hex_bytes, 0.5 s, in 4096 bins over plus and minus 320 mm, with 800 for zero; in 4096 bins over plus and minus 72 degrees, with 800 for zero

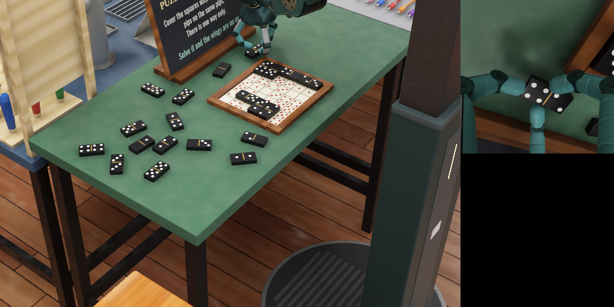R 77 1155 1841, 4 100 -3, -66 0 -75, 33, tips 0 -24 136, 21 12 137, -22 13 137. Base. Camera 1168, 0 64 77, 100 0 0

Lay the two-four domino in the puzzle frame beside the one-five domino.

89C92F6E88277F2618E0D800800800800800800800800800800800800
